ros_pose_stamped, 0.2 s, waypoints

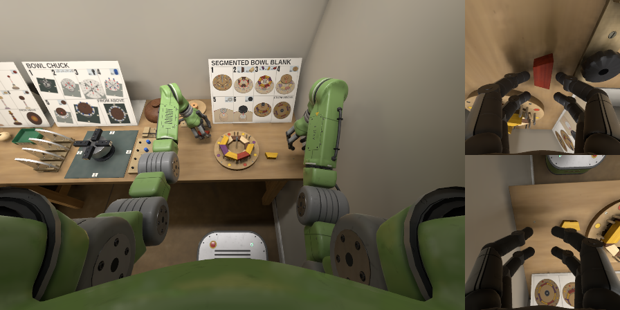R 482 -265 135, 0 0 -100, 0 100 0, 27, tips 18 -21 147, 18 21 147, -18 22 146, -18 -21 147. L 626 133 29, 1 -40 -91, 100 3 0, 38, tips 18 27 147, 18 -27 147, -18 -27 147, -18 27 146. Base. Head 0 60. Camera 101 0 717, 49 0 -87, 0 -100 0
right_pose: {position: {x: 0.4824, y: -0.2654, z: 0.1352}, orientation: {x: -0.001, y: -1.000, z: 0.002, w: 0.001}}
right_gripper: {position: 0.0267}
right_thumb: {thumb_x: 0.0182, thumb_y: -0.0213, thumb_z: 0.1467}
right_index: {index_x: 0.0184, index_y: 0.0213, index_z: 0.1465}
right_middle: {middle_x: -0.0184, middle_y: 0.0217, middle_z: 0.1463}
right_ring: {ring_x: -0.0184, ring_y: -0.0213, ring_z: 0.1467}
left_pose: {position: {x: 0.6264, y: 0.1330, z: 0.0291}, orientation: {x: 0.680, y: 0.704, z: -0.145, w: 0.148}}
left_gripper: {position: 0.0382}
left_thumb: {thumb_x: 0.0183, thumb_y: 0.0272, thumb_z: 0.1469}
left_index: {index_x: 0.0184, index_y: -0.0270, index_z: 0.1468}
left_middle: {middle_x: -0.0184, middle_y: -0.0271, middle_z: 0.1467}
left_ring: {ring_x: -0.0184, ring_y: 0.0269, ring_z: 0.1463}
base: {forward: 0.0000, left: 0.0000, turn_left: 0.000}
head: {pan: 0.000, tilt: 1.051}

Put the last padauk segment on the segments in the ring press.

right_pose: {position: {x: 0.4821, y: -0.2654, z: 0.1354}, orientation: {x: -0.001, y: -1.000, z: 0.001, w: 0.001}}
right_gripper: {position: 0.0268}
right_thumb: {thumb_x: 0.0182, thumb_y: -0.0214, thumb_z: 0.1467}
right_index: {index_x: 0.0184, index_y: 0.0213, index_z: 0.1466}
right_middle: {middle_x: -0.0184, middle_y: 0.0212, middle_z: 0.1464}
right_ring: {ring_x: -0.0184, ring_y: -0.0211, ring_z: 0.1464}
left_pose: {position: {x: 0.6263, y: 0.1330, z: 0.0284}, orientation: {x: 0.679, y: 0.704, z: -0.144, w: 0.148}}
left_thumb: {thumb_x: 0.0183, thumb_y: 0.0265, thumb_z: 0.1469}
left_index: {index_x: 0.0184, index_y: -0.0271, index_z: 0.1467}
left_middle: {middle_x: -0.0184, middle_y: -0.0265, middle_z: 0.1466}
left_ring: {ring_x: -0.0184, ring_y: 0.0270, ring_z: 0.1463}
base: {forward: 0.0000, left: 0.0002, turn_left: 0.000}
